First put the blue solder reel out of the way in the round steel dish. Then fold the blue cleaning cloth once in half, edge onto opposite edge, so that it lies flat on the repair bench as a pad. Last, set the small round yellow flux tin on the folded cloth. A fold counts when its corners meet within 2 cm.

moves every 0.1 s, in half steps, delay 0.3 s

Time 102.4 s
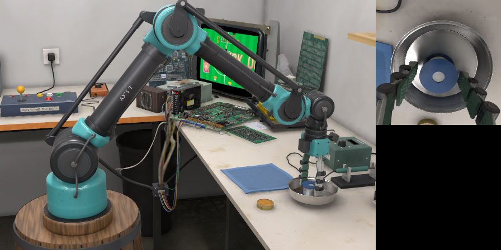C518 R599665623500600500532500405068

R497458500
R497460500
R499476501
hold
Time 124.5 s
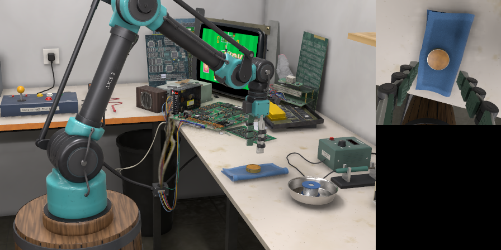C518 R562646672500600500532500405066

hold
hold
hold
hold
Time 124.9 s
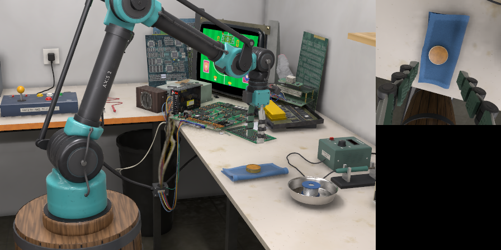C518 R562641671500600500532500405066

hold
hold
hold
hold
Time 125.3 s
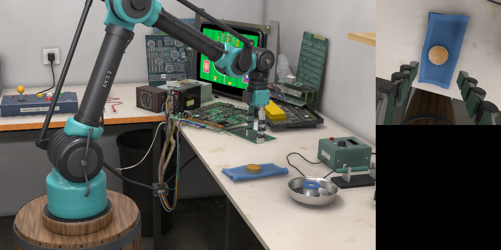C518 R562641671500600500532500405066

hold
hold
hold
hold
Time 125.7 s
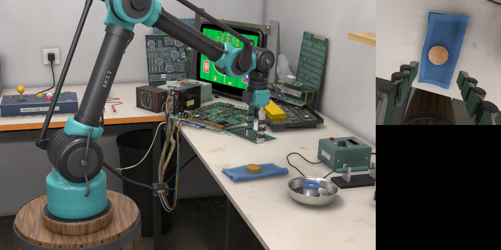C518 R562641671500600500532500405066

done
